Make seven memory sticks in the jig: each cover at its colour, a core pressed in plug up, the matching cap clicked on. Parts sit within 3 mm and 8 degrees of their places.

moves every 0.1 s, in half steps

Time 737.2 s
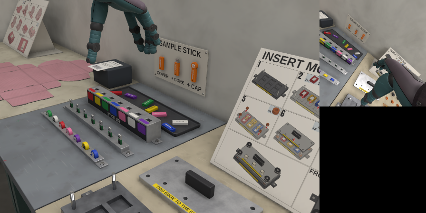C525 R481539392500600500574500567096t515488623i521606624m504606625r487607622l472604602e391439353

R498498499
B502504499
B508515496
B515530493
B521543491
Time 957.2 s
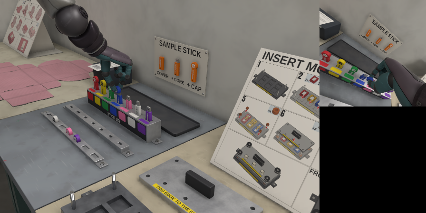C525 R470583464503600503582496557000t515535624i516555625m507545563r490542557l478541551e399460428

R506496536
hold
hold
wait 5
R499498494
hold
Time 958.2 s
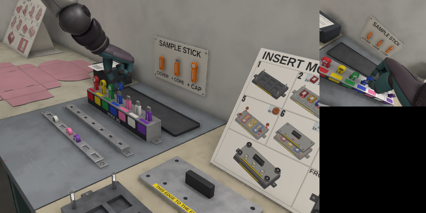C525 R470583467503600503582495557000t515535624i516555625m507545563r490542556l478542551e400461428

hold
hold
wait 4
R498508499495500506500
R500508500491500511500
R503506500
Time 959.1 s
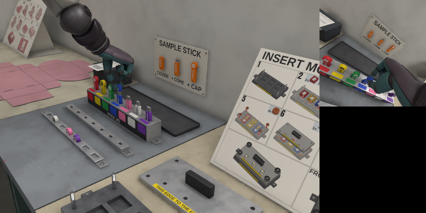C525 R470584467501600501582499557000t515535624i516555625m507545563r490542556l478542551e403461426

R504502498
R500506497
R498508499
hold
hold
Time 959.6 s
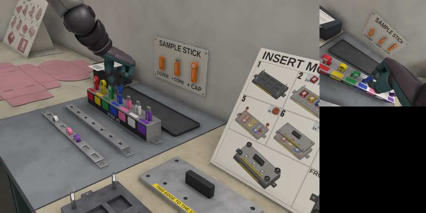C525 R470586467499600499582501557000t515535624i516555625m507545563r490542556l478542551e406461424

hold
R500510497t502514495i502487495m500500501l500500501
R500520497500502500500t503523491i504478490r500500501
R497526497t504529487i506472485
R497524497r500501500
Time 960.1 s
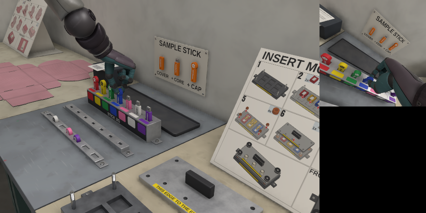C525 R471588467499600500582501557000t515536624i516554625m507545563r490542557l478542551e406463426

R497520495t504529487i506471485m500500499
R497516495i506472485l501500499
R498500496t504528487i506471484
R498484496
R498480496
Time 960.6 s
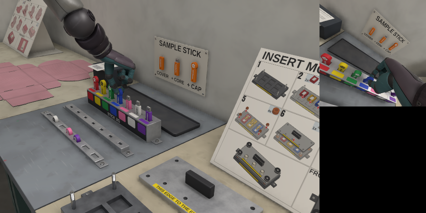C525 R470588467499600500583501556000t515536624i516554625m507545563r490543556l478542551e406463426

hold
R498488496
hold
hold
R500506497
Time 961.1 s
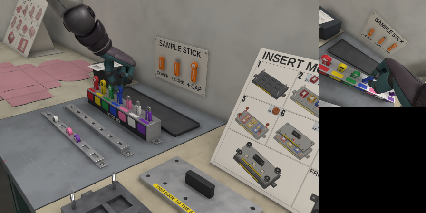C525 R470586467499600499583501556000t515536624i516554625m507545563r490543556l478542551e406461424

R500514497t503522491i504477489
R498516499t501508498i501492497
R498512499t500499500i500501500
Rt500497500i499503500
Rt500495500i499505500
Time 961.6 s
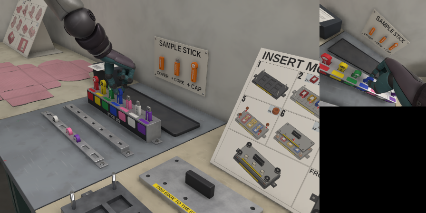C525 R470588467499600499583501556002t515534624i516556625m507545563r490543556l478542551e406463426

Rt501494500i499508500m500499505r500498503l500498504
Rt500496500m500499504r500499503l500499503
R500498497t500499500i499504500m500499508r500498507l500498506
Ri500501500r500500504l500499503
R500488497m499501504r500500504l500500502
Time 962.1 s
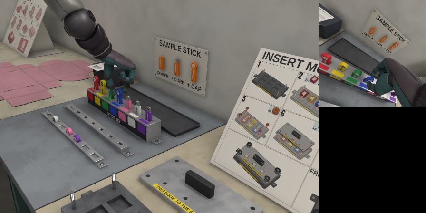C525 R470588467499600499583501556009t515529624i515564625m507543570r490541562l478539556e406463427

R500472497m499500502r500500502l501500502
R490452490m500500502r500500502
R472436474501500498500m500500502
R446448455501498498500m500500502r500499501l500500502
R426484439503498497500r500499501
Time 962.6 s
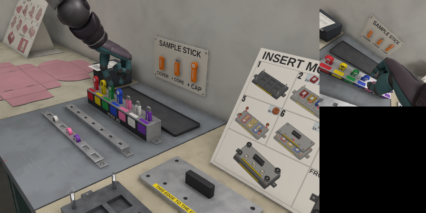C525 R467579463499600500583501556009t515530624i516564625m506543573r490541565l479539558e402456419

R414526431
R414552429503500497500
R416564428504500495500
R421570429
R422576431504500495500e464578594
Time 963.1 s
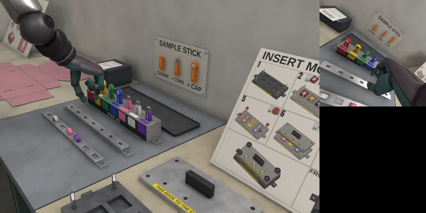C525 R449589450501600502582498557009t515530624i516564625m506543574r490540566l479539560e386461434

R424580432
R436570442501498496500
R456548459
R477526478
R490510490
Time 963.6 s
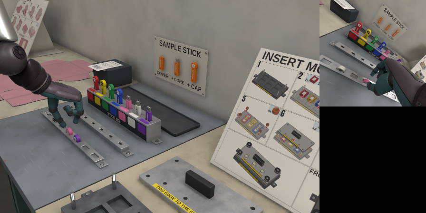C525 R438601440504600503582495558009t515530624i516564625m506543574r490540566l479539560e383475448

hold
hold
hold
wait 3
R498512499501502498500
R498524499t500504500i500495500
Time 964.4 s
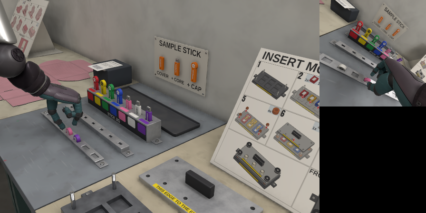C525 R437603439504600503582495557009t515530624i516564625m506543574r490540566l479539560e383476449

R498528499
R500520497i500495500
R501512496t500503500i500495500
Rt500503500i501495500
Ri501494500
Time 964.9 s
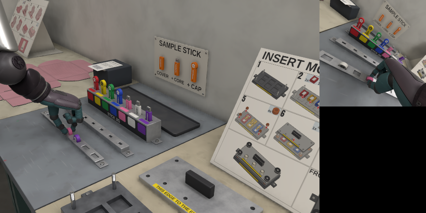C525 R438606439504600503582494557001t515534624i516557626m506543574r490540566l479539560e384481452

Rt501500500i500497499
Rt501505498i501494497m500500499r500500499l500500499
Rt501509497i502490496m500500497r500500497l501500497
R498492499t501511496i502490496
R498482499m500500497r500500497
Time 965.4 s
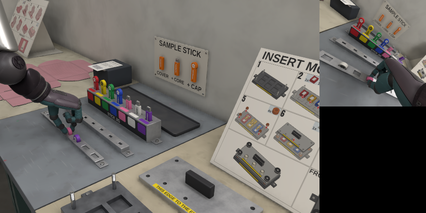C525 R437606440504600503582495557000t515535624i517555625m506543571r490540563l479539557e384481452

R513462503t501510497i501490496m500500497r500500497l500500498
R534442512m500500497l500500498
R562430523m500500497r500500497l500500498e513422441
R580430532m500500497r500500497l501501498e522428435
R592438537e534442437
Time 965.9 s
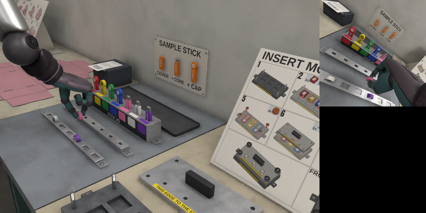C525 R447594444504600503582495557000t515535624i516555625m506544567r490540559l479540554e385469443

R597444539m500500497r500501498l500501498e541454441
R599448540500500500500e549464444
R601452542e555472447
R602458540m500501498r499501499l500501499e562482447
R603466541e569492448
